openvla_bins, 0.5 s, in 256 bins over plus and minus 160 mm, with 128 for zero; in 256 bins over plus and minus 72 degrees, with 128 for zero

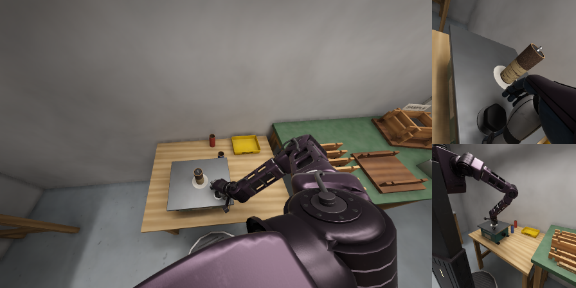R 11 245 725, -2 61 80, -74 -54 40, 67, tips 13 -1 104, 18 79 105, 3 79 105, -11 74 103, -24 78 91. Base. Head -25 53. Camera 932, 0 -60 -80

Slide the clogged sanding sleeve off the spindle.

115 84 104 117 126 152 208 128 129 128 128 128 128 128 127 128 128 129 128 128 129 127 128 128 128 128 128
